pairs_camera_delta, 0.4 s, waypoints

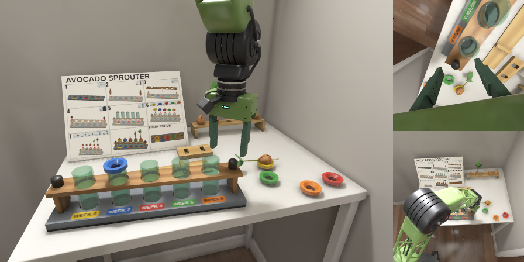R 77 43 555, 1 92 40, -84 -21 50, 69. Base. Camera 402, -1 -92 -40

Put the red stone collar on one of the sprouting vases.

position x=+146 y=+11 z=+31 rotation rx=-0.1 ry=+1.0 rz=+0.2
